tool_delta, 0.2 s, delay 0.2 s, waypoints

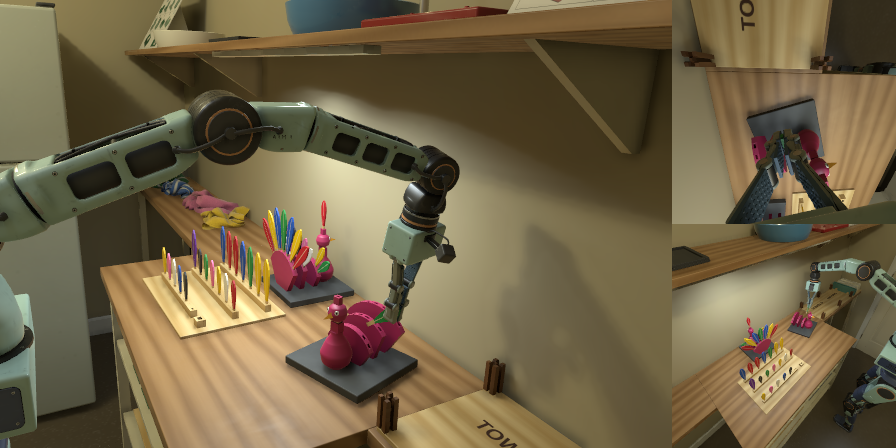R 122 425 912, -15 98 14, -70 -1 -71, 3. Base. Camera 1436, 1 27 96, 100 -3 0

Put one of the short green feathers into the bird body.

R528503526501495498497 B500499500
